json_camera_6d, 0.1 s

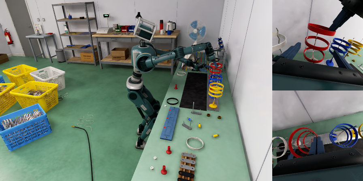R 733 -225 1635, 52 81 27, -31 47 -83, 1. L 710 -209 1751, 71 37 -60, -70 36 -61, 110. Base. Camera 887, -6 -88 -47
{"right": {"position": [0.733, -0.225, 1.635], "rotation": [0.798, -0.347, -0.493, -0.308, 0.468, -0.828], "gripper": 0.001}, "left": {"position": [0.710, -0.209, 1.751], "rotation": [0.016, -0.855, -0.518, -0.703, 0.359, -0.614], "gripper": 0.110}, "base": [0.000, 0.000, 0.000]}

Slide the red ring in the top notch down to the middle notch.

{"right": {"position": [0.735, -0.219, 1.637], "rotation": [0.798, -0.348, -0.493, -0.307, 0.469, -0.828], "gripper": 0.000}, "left": {"position": [0.741, -0.197, 1.726], "rotation": [0.017, -0.855, -0.519, -0.702, 0.359, -0.615], "gripper": 0.110}, "base": [0.000, 0.000, 0.000]}
